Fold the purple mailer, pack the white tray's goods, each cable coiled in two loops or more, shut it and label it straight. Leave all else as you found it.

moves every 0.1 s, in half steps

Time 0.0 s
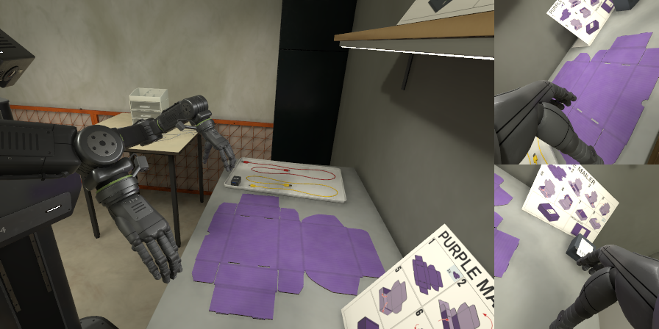C524 R462589347500600500586500448081t513490603i518589604m503590605r489590602l476588586e382530312 L475598466500600500414500551080t513510603i518411604m503410605r489410602l476412586e402588516

R496498500 L498498500
B500503505
B499512516
L498500502 B497524532
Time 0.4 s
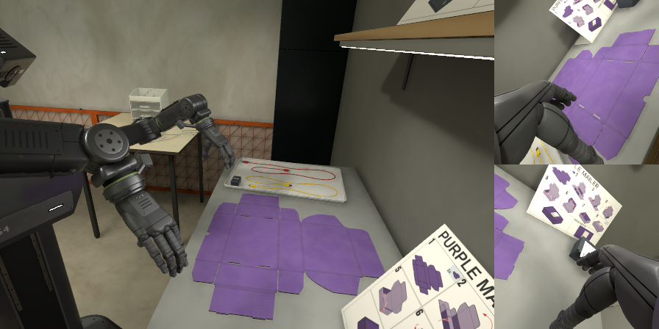C524 R464589352500600501587500451081t513490603i518589604m503590605r489590602l476588586e385530315 L474597472500600501413500549080t513510603i518411604m503410605r489410602l476412586e400588519

R501498508 B495535547
B494544558
B493549565
B493551568
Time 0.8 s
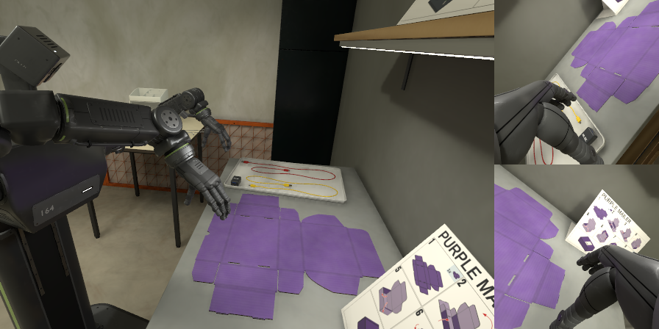C524 R480589394500600500595500468081t513490603i518589604m503590605r489590602l476588586e406530340 L467598514500600500405500532080t513510603i518411604m503410605r489410602l476412586e387588544

B493550567
B493547563
B494540554
B496530541
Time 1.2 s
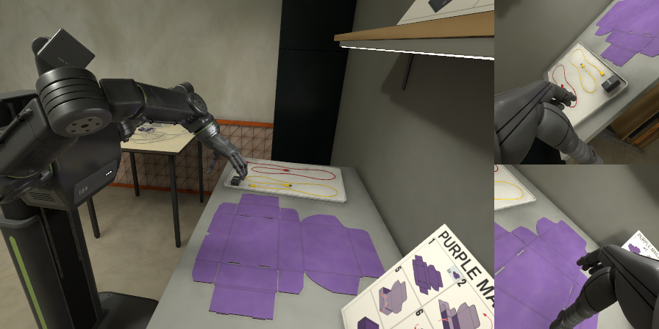C524 R486589437500600499599500485081t513490603i518589604m503590605r489590602l476588586e424530371 L453598552500600499401500515080t513510603i518411604m503410605r489410602l476412586e367588568

B498519526
B499508511
hold
hold
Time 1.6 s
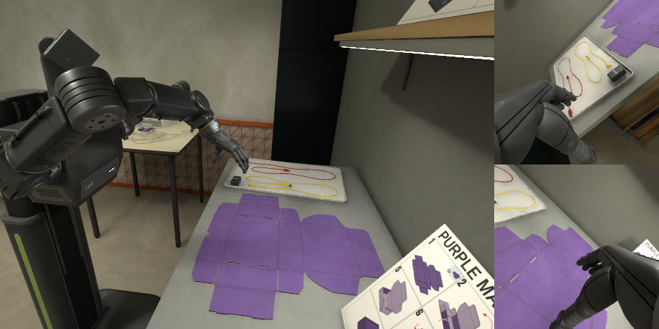C524 R487589443500600500599500488081t513490603i518589604m503590605r489590602l476588586e428530379 L450597557500600500401500511080t513510603i518411604m503410605r489410602l476412586e362588574

hold
hold
hold
hold
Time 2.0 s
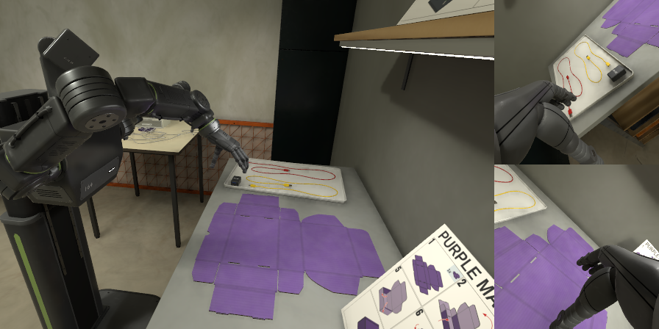C524 R487589444500600500599500488081t513490603i518589604m503590605r489590602l476588586e428530380 L450598558500600500401500511080t513510603i518411604m503410605r489410602l476412586e362588573

hold
hold
R498492500e502494502 L498492498e500492500
R498478500e502480502 L498478500e500480500
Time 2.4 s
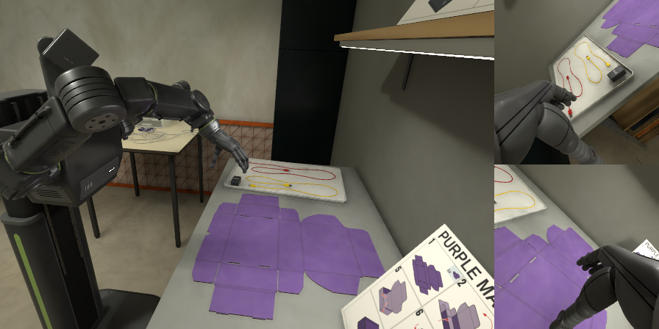C524 R487589444500600500599500488081t513490603i518589604m503590605r489590602l476588586e428530380 L450597558500600500401500511080t513510603i518411604m503410605r489410602l476412586e362588574

R498462500e502464502 L498462500e500462500
R496446498e500450502 L496446498e502450500
R496432498e498442502 L496432498e506442502
R496432498e498442502 L498432498e506442502
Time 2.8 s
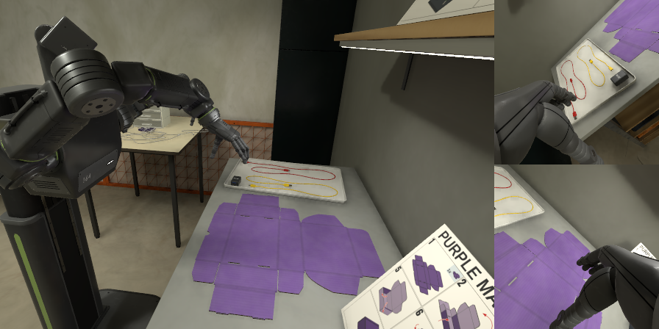C524 R487580444500600500599500488081t513490603i518589604m503590605r489590602l476588586e428523380 L450589558500600500401500511080t513510603i518411604m503410605r489410602l476412586e362581574

R498436498e500444502 L498436498e504442502
R498442498e502446502 L498442498e502444500
R498444498e502444502 L498442498e500444500
R498442498e502444502 L498440498e500442500
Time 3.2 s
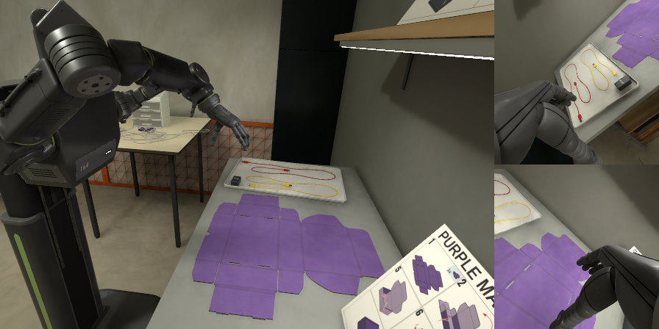C524 R487571444500600500599500488081t513490603i518589604m503590605r489590602l476588586e428514380 L450579558500600500401500511080t513510603i518411604m503410605r489410602l476412586e363572574

R496442498e500444502 L496440498e500442500
R496444498e502446502 L496444498e500444500
R496446498e502446502 L496444498e500446500
R498444498e502446502 L498444498e500446500
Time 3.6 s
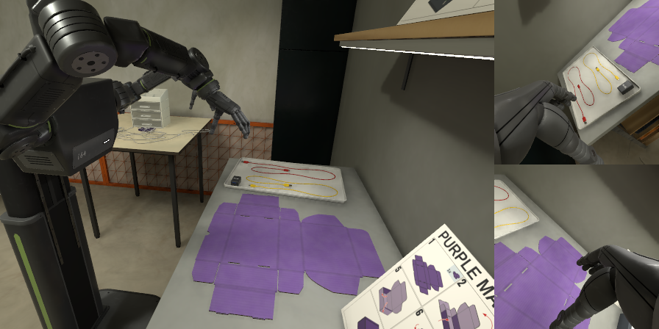C524 R487562444500600500599500488081t513490603i518589604m503590605r489590602l476588586e428505380 L450570558500600500401500511080t513510603i518411604m503410605r489410602l476412586e362563574

R498450498e502446502 L498448498e498446500
R498460498e504454502 L498460498e496452498
Le496470498
hold
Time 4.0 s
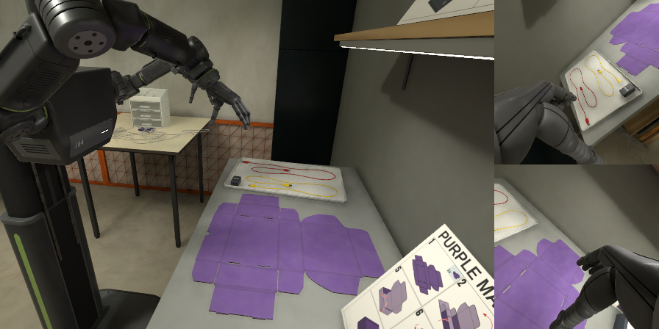C524 R487556444500600500599500488081t513490603i518589604m503590605r489590602l476588586e428497380 L450565558500600500401500511080t513510603i518411604m503410605r489410602l476412586e362555574

hold
hold
hold
R491510519527512512500t500503501i500497501m500497500r500497500l500498501 L523536520484484495500t500497501i500503501m500503500r500503500l500502501e502528496
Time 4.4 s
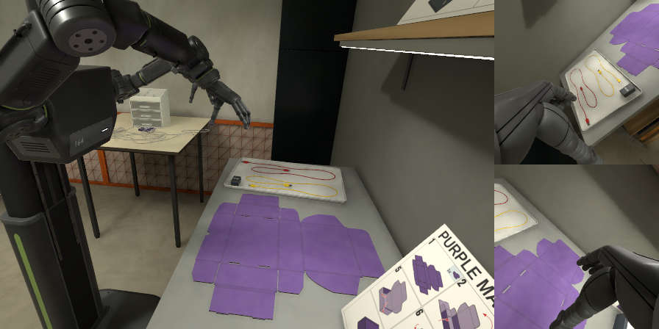C524 R487556444499600500599501488081t513490603i518589604m503590605r489590602l476588586e428496380 L450565558500600500401500511080t513510603i518411604m503411605r489410602l476412586e362555573

R485522541554524526500t500505501i500495501m500495500r500495500l500497502 L551574540469468490500t500496501i500505501m500505500r500505500l500503502e507550492
R483526559573534538500m500495500r500495500 L573610546459460489500t500495501m500505500r500505500e517568489
R485522565579540544500t500506500i500495500m500495500r500495500 L583628536457460489500t500495500i500505500m500505500r500505500e527574486
R489514563581544546500t500505500i500495500m500495500r500495500l500497502 L587636515461464491500t500494500i500505500m500505500r500505500l500503502e535558491
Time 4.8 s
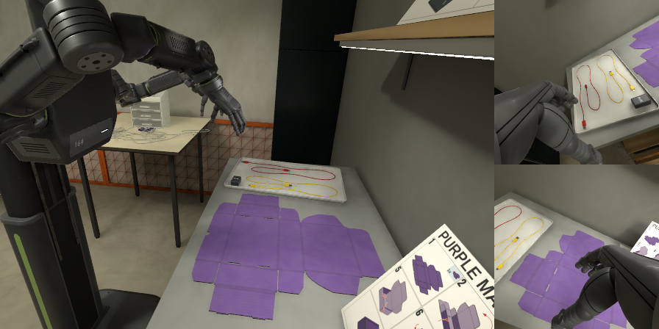C524 R484560455484591538593527476073t513497604i518582605m503583605r490583602l476585588e432503377 L461581564507597478401505490073t513504604i518418605m503417605r490417602l476415588e364563572

R490504557579548548500t500505500i500495500m500495500r500495500l500496502 L589636495464468493500t500495500i500505500m500505500r500505500l500504502
R494496552576550550500t500505500i500495500m500495500r500495500 L588634475470474496500t500495500i500505500m500505500r500505500
R501490546576550554500t500506500i500495500m500495500r500495500l501497501 L589628459474480496500t500495500i500505500m500505500r500505500l501503501
R509484541574550556500t500506500i500495500m500495500r500495500l501497501 L591622441478486496500t500495500i500505500m500505500r500505500l501503501
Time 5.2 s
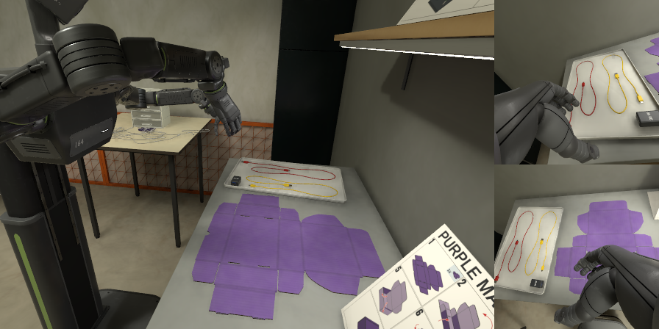C524 R483559465479561577573562471060t513503604i518575605m503577605r490577602l477580590e436513373 L476603559513592463403504476061t513497604i518425605m503423605r490423602l477420590e372567572

R516480533570550555500t500506500i500495500m500495500r500495500l500498501 L590612429482490497500t500494500i500505500m500505500r500505500l500502501
R518480523558544549500t500505500i500495500m500495500r500495500l500495502 L578592430488494497500t500495500i500505500m500505500r500505500l500505502
R519482513549538542500t500505500i500495500m500495500r500495500l500491502 L559570438t500495500i500505500m500505500r500505500l500510502
R515484509539532535500t500504500i500495500m500495500r500495500l500496501 L546554449496498498500t500495500i500505500m500505500r500505500l500504501e571492495
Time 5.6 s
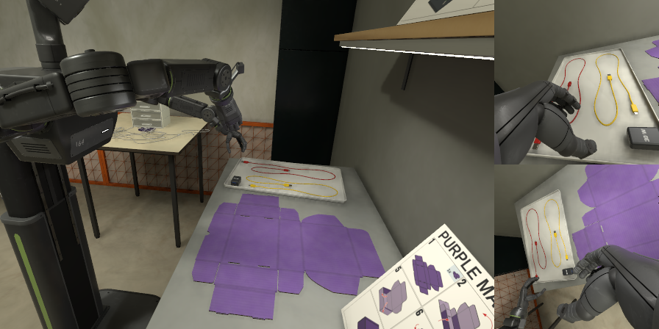C524 R487555469488528595547586481048t513509604i518569605m503570605r490570602l477572592e438521370 L489618548514589457404503474048t513491604i517431605m504430605r490429602l477428592e387560575

R516484507537530535500t500504500i500495500m500495500r500495500l500495500 L542548451498500498500t500496500i500505500m500505500r500505500l500505500e550556478
R524482504543536541500t500504500i500495500m500495500r500495500l500496500 L556552428498504498500t500496500i500505500m500505500r500505500l500504500
R534480501552542550500t500504500i500495500m500495500r500495500 L572558399500508496500t500496500i500505500m500505500r500505500
R547480492558548559500t500504500i500495500m500495500r500495500l500496500 L586558374502512494500t500496500i500505500m500505500r500505500l500504500
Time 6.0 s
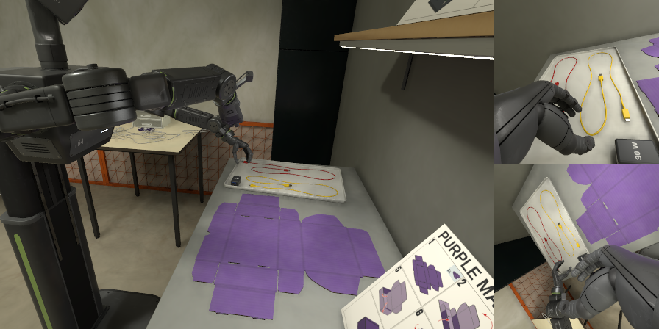C524 R492551471504503600523597496037t513514604i517563605m504564605r490564602l477568592e439527368 L498627537515589456403504475037t513486604i517437605m504436605r490436602l477432592e395573569

R554482482561550563500t500504500i500495500m500495500r500495500l500496500 L589552360507516492500t500496500i500505500m500505500r500505500l500504500
R558484472561550565500t500504500i500495500m500495500r500495500l500496500 L587544354511518489500t500496500i500505500m500505500r500505500
R559488466561550567500t500504500i500495500m500495500r500495500l500496500e499546484 L585534354517522485500t500496500i500505500m500505500r500505500l500504500
R561492461559550567500t500504500i500495500m500495500r500495500l500496500 L585524354523526482500t500496500i500505500m500505500r500505500l500504500
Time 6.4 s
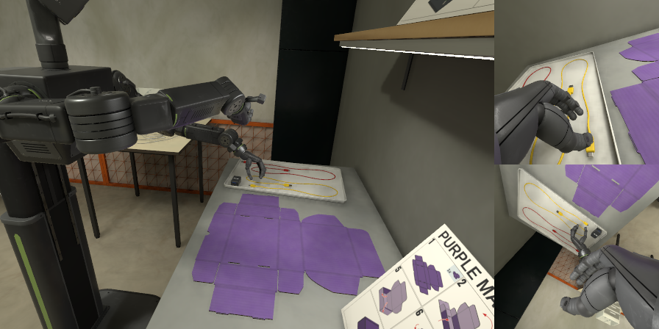C524 R503548467535477591490596528026t513519604i517557605m504558605r490558602l477563592e439535365 L512634515515590460401510486026t513482604i517443605m504442605r490442602l477437592e409589554

R564500453559550569500t500504500i500495500m500495500r500495500l500496500 L585514354530530478500t500496500i500505500m500505500r500505500l500504500
R566508445559550569500t500504500i500494500m500495500r500495500l500496500 L587500362536534473500t500496500i500505500m500505500r500505500l500504500
R569516437559550569500t500504500i500494500m500495500r500495500l500495500 L588486374543538467500t500496500i500505500m500505500r500505500l500505500
R567524431559548569500t500505500i500494500m500495500r500495500l500495500 L588470394549540462500t500495500i500506500m500505500r500505500l500505500
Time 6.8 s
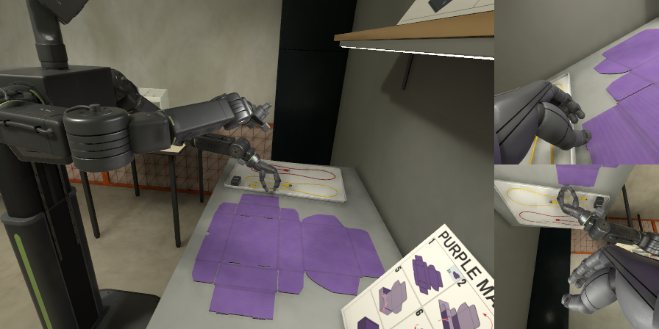C524 R515549458568471568469573561015t513523605i517550606m504552605r490552602l477557592e438541362 L527635494522594474404525508016t513477605i517450606m504448605r490448602l477443592e424594538

R566532425559548569500i500494500m500495500r500495500l500494500 L582460420551538462500t500495500i500506500m500505500r500505500l500506500
R562540420561548569500t500505500i500494500m500495500r500495500l500494500 L558466450538528471500t500495500i500506500m500505500r500505500l500506500
R560546416561548569500t500505500i500495500m500495500r500495500l500494500 Lt499495500i500506500m500505500r500505500l500506500
R557556412561548569500t500505500i500496499m500495500r500495500l500494500 Lt499495500m500505500r500505500l500506500
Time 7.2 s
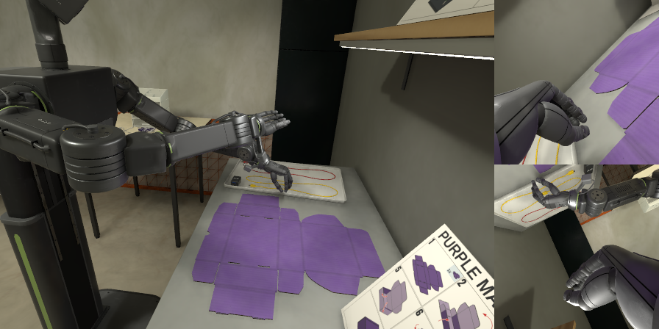C524 R527556444591485539468535588003t513529605i518543606m504546606r490545602l476550592e437549360 L537630486533594489411535528003t513471605i518456606m504454606r490454602l476450592e433591529

R553562408561548567500t500505500m500495500r500496500l500494500 Lt500495500m500505500r500504500l500506500
R547572403561550567500t500505500l501495500 Lt500495500l501505500
R542580399561550567500t500506500 Lt500495500
R534588398561550565500t500504499i500501500m500499499 L498498500t500495498i500503499m500501499
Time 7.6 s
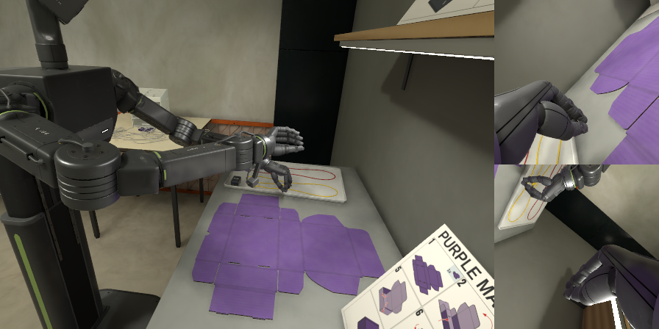C524 R535569428599512512489494599000t512532605i517540605m504541606r490542602l477544592e434555357 L537630486534593489411536529000t512467605i518457606m504458606r490457602l477456592e433591529

R528594398561550565500t500506498i500499500m500499499 Lt502485494i499509497m500504498
R520600397563552563500t500505498i501500500 Lt502484493i499510496
R512604395563552563500t501506498i500499500 Lt501494498i500504498m500501499
R502610396564554561500 Lt501498500i500503499
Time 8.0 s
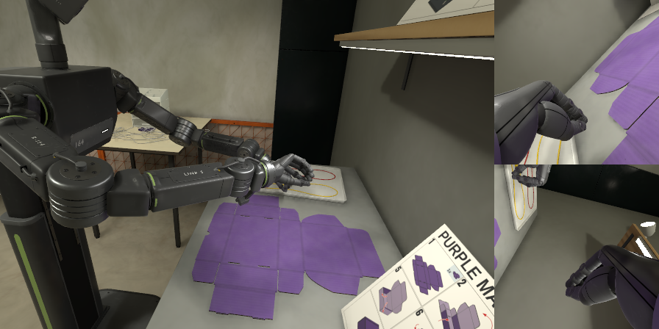C524 R538586411589545495524462589000t513534604i518542606m504541605r490542602l477544592e431562354 L537630486534593489411536529000t512464604i518458605m503459605r490458602l477456592e433591529

R494614395562554561500i499497499 Lt501498499i500502499
R486620397562556559500 Lm500501500
R477622400562558559500
R467624401562560557500
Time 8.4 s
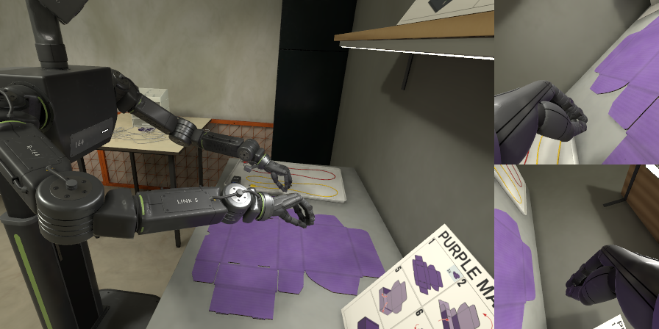C524 R536606394567574492563450560000t512534604i518542605m504541605r490542602l477544592e427568352 L537630486534593489411536529000t512465604i518457605m503459605r490458602l477456592e433591529

R459624405562562557500
R449624408560562555500
R446616416554560550500
R458582441537544535500
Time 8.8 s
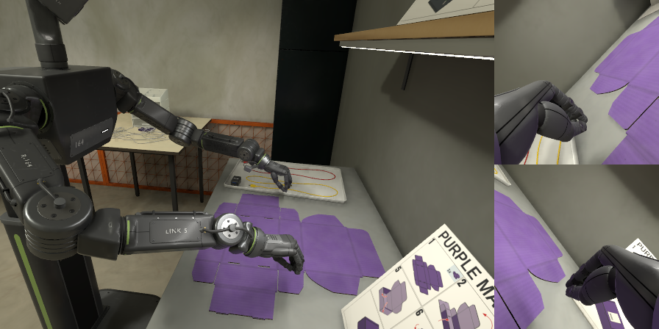C524 R528626380541591501590460519000t512534604i518542605m504541605r490542602l477544592e422575349 L537630486534593489411536529000t512465604i518457605m503459605r490458602l477456592e433591529

R474544468521524520500 Li499503499
hold
hold
hold
hold
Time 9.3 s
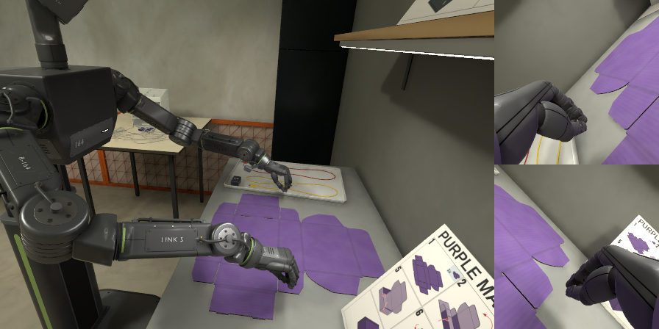C524 R525630377536593504593464510000t512534604i518542605m504541605r490542602l477544592e420576349 L537630486534593489411536529000t512465604i517457605m503459605r490458602l477456592e433591529

hold
hold
R496496502 L496496500
hold
hold
L496498500
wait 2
R494520494500502500500 L498520494
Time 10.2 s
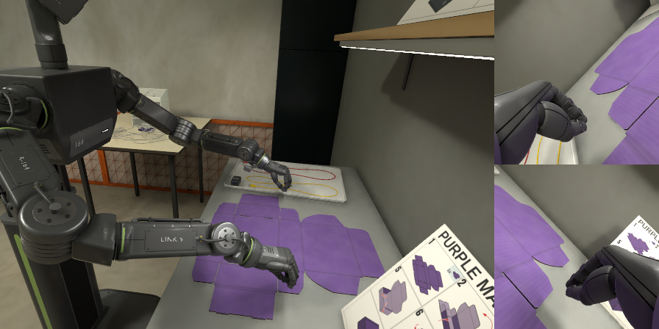C524 R525630378536593504593464510000t512534604i518542605m504541605r490542602l477544592e420576349 L537630486534593489411536529000t512465604i517457605m503459605r490458602l477456592e433591529

R495542488 L501542486500502500500
R493558485 L501558482
R495560486500502500500 L501560482
R493556491 L499556486
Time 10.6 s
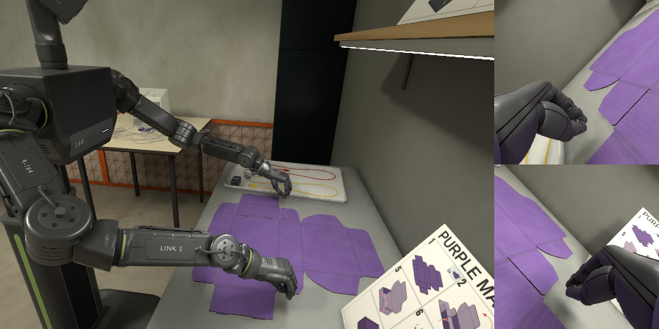C524 R525638376536593504593464509000t512534604i518542605m504541605r490542602l477544592e420580351 L537638484534593489411536529000t512465604i517457605m503459605r490458602l477456592e434593525

R490548497 L493548489
R479532508 L481532491
R471516516 L467516491
R460510519t502514494i499491496m500496498 L457508491t501493498i500506498m500502499
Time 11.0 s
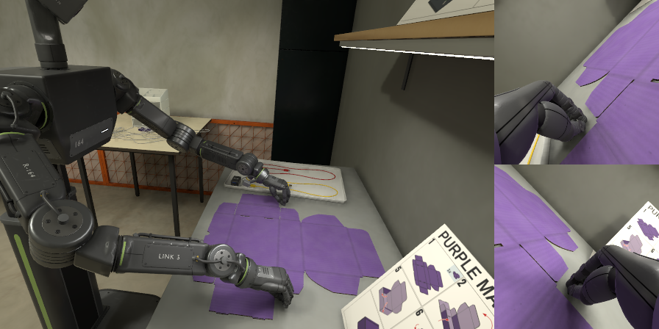C524 R523643376536593504593464509000t512537603i518543606m503542605r490542602l477544592e418584353 L535643482534593489411536529000t512463603i518457606m503458605r490458602l477456592e432595523

R454508519t504523488i499484493m501492496e467518481 L449506490t503482492i499513495m501506497
R441506514t505526483i498481490m501490494 L436506493500500500500t505474484i498519491m501509495
R423506510m501490495 L418504498t505474484
R409506505t506525485 L406504501i496518490m501511494r500504500l500503500
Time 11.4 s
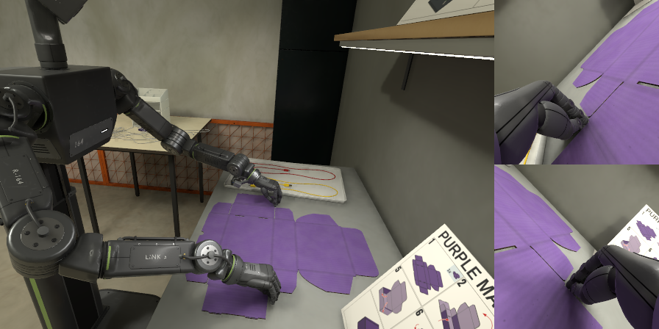C524 R515643378536593504593464509000t511541601i518540605m503543605r490542602l477544592e411587348 L526643481535593489412536529000t511458601i518461605m503458605r490458602l477456592e425600527

R404504503 L400504502t506477486i498515492m502510495r500501500
R402504503m503490495 L400504502i498515492r500502500
R402506503500498502500t506519488i498486493 L400504500i498516492m501511495l500500499
R402506503i498484492m503489495r500499500l500499500 L400504502r500502500l500501500e423518536
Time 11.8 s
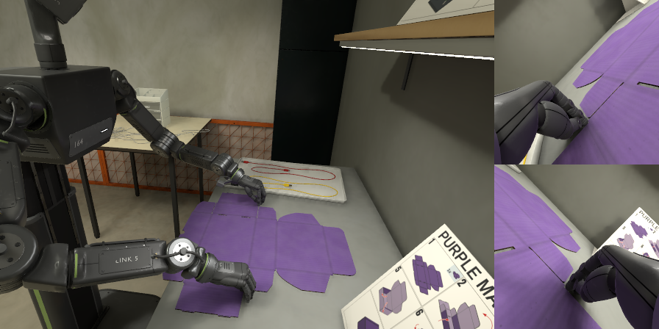C524 R500643379536593503593464509000t511547599i518539604m502542605r490542602l477544592e398589341 L511643481535593489412537529000t511458602i518461604m505457606r490460602l477459592e412605533

R400506502i497482491r500496500l500496500 L398506502500498502500l500501500e421514532
R400506502t505515491i497483491m502490495 L398506502t505477485
R406500503502498502500t503507497i499489494m503493497e434484465 L404500503t504483490i499511495m497510495
R434468499t502499502i500494496m502495498 L434468503t502492495i501506497m496508497
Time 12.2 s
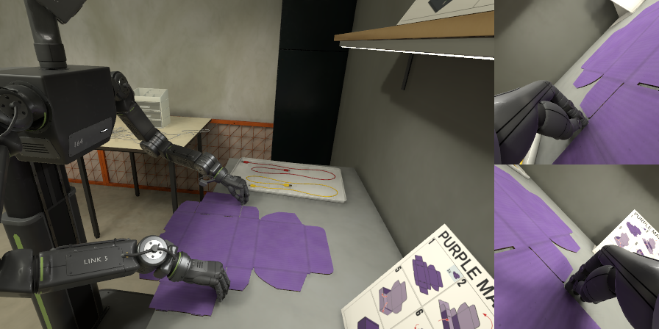C524 R485643379536593504593464510000t511546600i518538604m503542606r490538602l477540592e387588336 L495643482535593489412537529000t510458601i517462604m506455607r490461602l477460592e399607538

R466436495t500492505i501499498m500497499 L467436506t501500499i502502499m497505498
R490432495i501503500m500499499r500504500l500504500 L492432505t501504500i502497501m499501499r500496500l500497500
Rt499491503i499504501 L498456504t500502500i500495502l500496500
Rt499491502 Lr500497500
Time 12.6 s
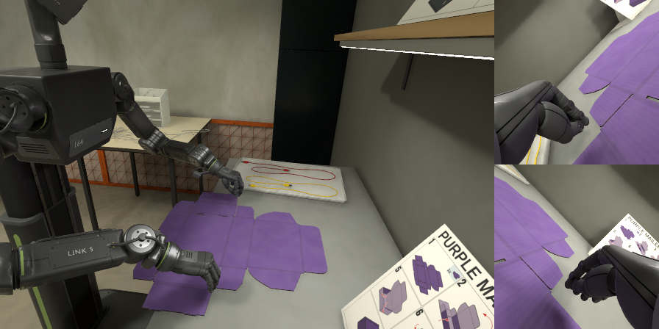C524 R481635378535593504593464510000t512545602i520541604m503542606r490541602l477543592e384583331 L492635482534593489411536529000t510462601i519462604m503457606r490459602l477458592e398606542

Rt498491502i500501500 Lm500501500
Rt498492502
Rt498493502i501501500
Ri501501501
Ri501501501 Lm500501499
Rt497492502i501501501m500499499
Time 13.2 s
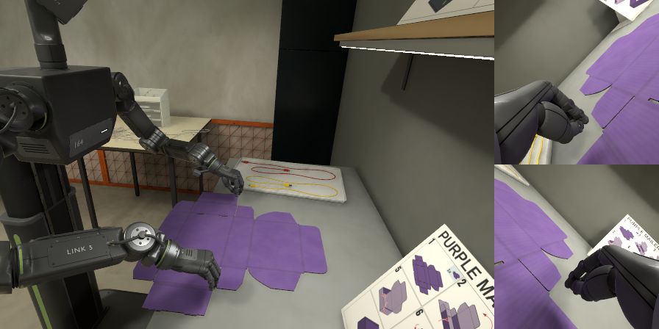C524 R481634378535593504593464510000t512544601i520540604m503542605r490542602l477544592e384582331 L492634482534593489411536529000t510462601i520459605m503457606r490458602l477456592e398605542

L500500502
hold
Ri501502501
Li499500500
Rt496493502
hold
Ri501502501 L498498500
R493498516498500502500t496490502i502504501m500502500r500503500l499502500 L510498503487502507500
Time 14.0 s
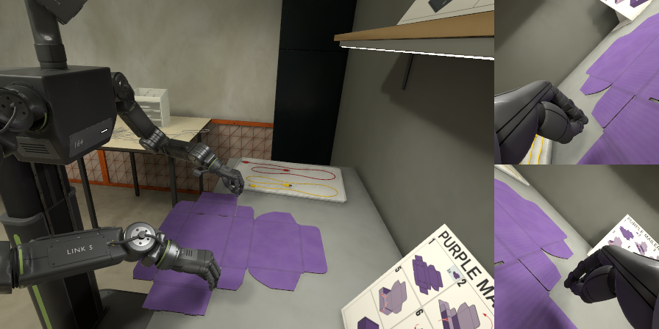C524 R481634378535593504593465510000t512543601i521540604m503541605r490542602l477544592e384582331 L492634482534593489411536529000t510462601i519459605m503457606r490458602l477456592e398605542

R479496541497498508500t496480504i503513503m500508501r499510501l498511501 L530494506462504521500
R467496566497496514500t496470504i503525503m499523502r500519501l499520501 L549492512439506536500
R458494581497494518500t496470502i501524501m499525501r500520500l500522500 L563490515424506544500m501502499
R455494587496494520500t500481500i499516499m500517499r501513499 L569488519418506546500
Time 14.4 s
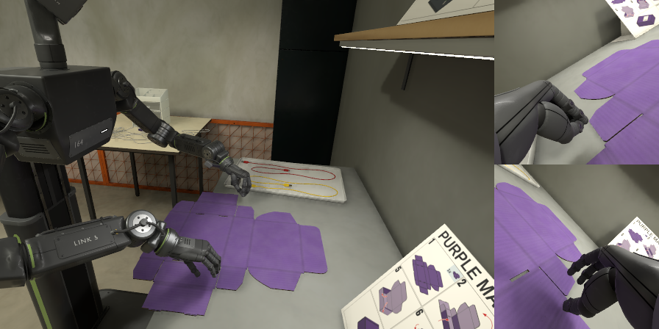C524 R476634388529596503595471512038t508514605i524565607m502564607r489562603l476565593e386584332 L498634482515590459406526523000t510462601i519459605m503457606r490458602l477456592e406599546

R453494589496494522500t501491499i498508498m501508498r500509499l502508498 L573486522418504548500
R453494589496494522500t502497500i498503499m501503499r500506499e536520527 L575486522416502546500
R451496589496494522500t502500500i497501500r500504500l501502499e538522531 L575486518416502546500
R453496585498494520500i497500500l500501500 L569486511416504544500
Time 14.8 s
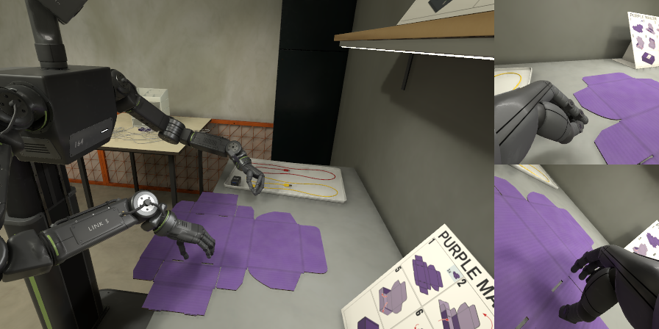C524 R468633402517599502597483516048t510509604i521570606m503569605r490569602l477571591e391587336 L510633485492565424402508517000t510462601i519459605m504457606r490458602l477456592e418594543

R456494581499494518500t502501500 L564486505419504540500
R456496579499494518500 L552490502427504535500i501500500
R456496581496494520500i499500500 L532492498450504524500
R458500581497494518500
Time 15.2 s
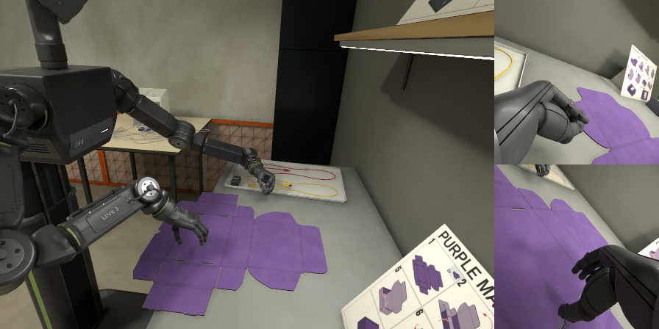C524 R461633415507600501598493519047t511509604i519569606m503569605r490569602l477571592e396592343 L518630484481531407402496519000t510462601i520459605m504457606r490458602l477456592e433593527

R464508578497494516500
R473520568499496512500t501501500i499499500
R484536557 Li499500500
R491548543500498504500e513524539
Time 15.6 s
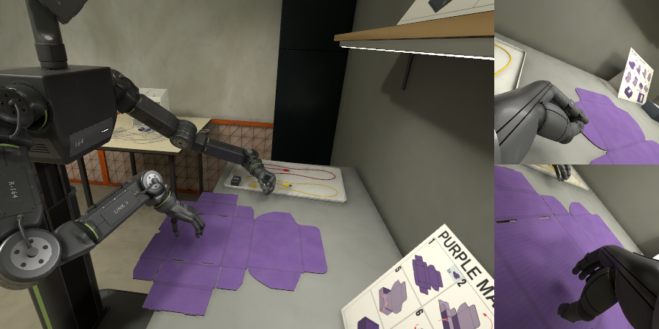C524 R457637426500600500598500521046t512510604i518569606m503569605r490569602l477571592e401597351 L518630484480529406402495519000t510462601i519459605m504457606r490458602l477456592e435592525

R496550528
R497542516500500496500
R493526508499500482500
R490514503497500466500
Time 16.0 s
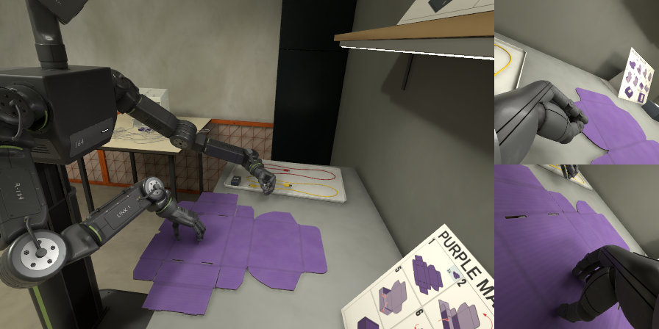C524 R457642429505600500598495521046t512510604i517568606m503569605r490569602l477571592e400600354 L518630484480529406402495519000t510462601i519459605m504457606r490458602l477456592e435592525

R488510501495500456500 Lm500501499
R488510501494500449500 L497500488
R488510499494500447500 L495504456
R490510499496500452500t502501500 L492506419
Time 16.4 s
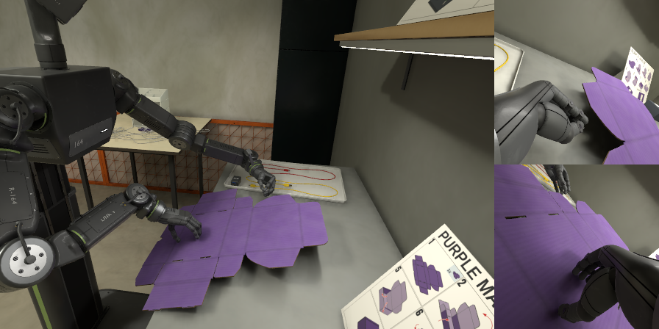C524 R456642429531595497593470521047t511509604i517568606m503569605r490569602l477571592e393603354 L517630481480529406402495519000t510462601i519459605m504457606r490458602l477456592e434593524

R492510499497500466500 L488508393
R496508500499500486500i500501499m501500500 L487508383
R502506498501500510500t503501501e512494499 L487510381
R506506498502500528500t503501501 L488508391
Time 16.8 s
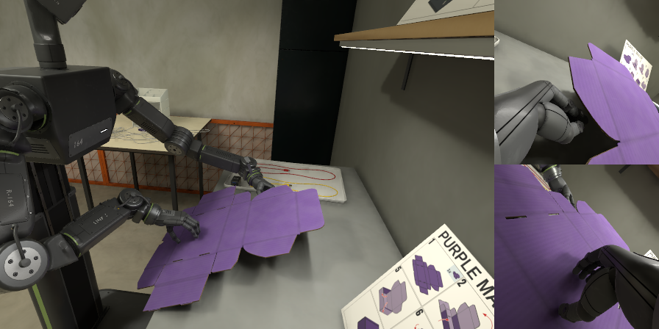C524 R456642429537593497591464521047t511510604i517569605m503569605r490569602l477571592e389605355 L516632463480529406402495520000t510462601i519459605m504457606r490458602l477456592e432597519

R510506499503500538500 L490506425
R510510499505500542500i500500501m500499501 L495502460
R510512499505500544500 L497500484
R508514499505500546500t503501500
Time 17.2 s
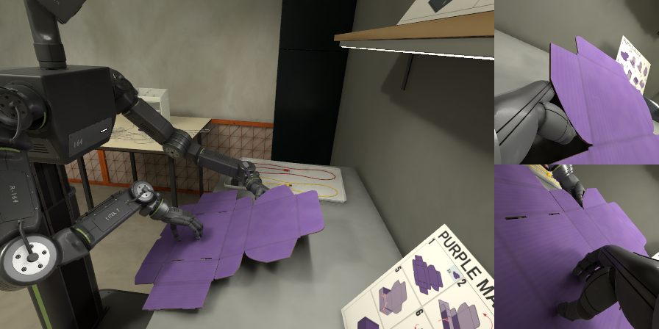C524 R457642429517599499596483521045t514510605i517568605m503568604r490569602l477571592e395602355 L515633456480529406402495519000t510462601i519459605m504457606r490458602l477456592e431599515

R508514497504500548500t501500500e546480505
R506516496503500546500t499500500m501501502 Li500501500
R502518496501498536500i501502501 Lt502499500i500502499m500502499
L502496498t504487495i499508497m500506497
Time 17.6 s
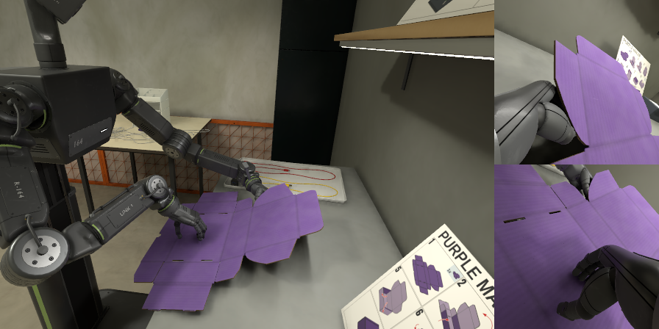C524 R458641429498600501598502521043t513510605i517566605m503566604r490569602l477571592e402599355 L514633456480529406402496519000t510462601i519460605m503457606r490458602l477456592e431599515

Ri502504501m501503503 Lt505476488i498514493m501509495
R494524498499500510500t499500500i502505501m501504503 Lt506475486i497515493m501510495
Rm501505503 Li497514492m501513494r500504500l500504500
Ri502506501 Lt507477486i499514492
